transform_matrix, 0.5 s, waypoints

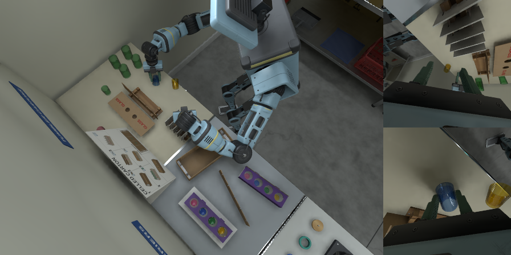R 618 -51 849, 2 34 -94, -100 6 0, 41. L 473 258 993, -1 -54 -84, 100 -3 1, 65. Base. Camera 494 695 2054, -4 -31 -95, -99 14 0
right matrix: -0.055 -0.998 0.015 0.618 -0.939 0.057 0.340 -0.051 -0.340 0.004 -0.940 0.849; gripper: 0.041
left matrix: 0.030 0.999 -0.009 0.473 0.842 -0.030 -0.539 0.258 -0.539 0.009 -0.842 0.993; gripper: 0.065
base: 0.000 0.000 0.000

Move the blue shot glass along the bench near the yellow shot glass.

right matrix: -0.054 -0.998 0.016 0.618 -0.939 0.056 0.339 -0.051 -0.340 0.004 -0.941 0.847; gripper: 0.051
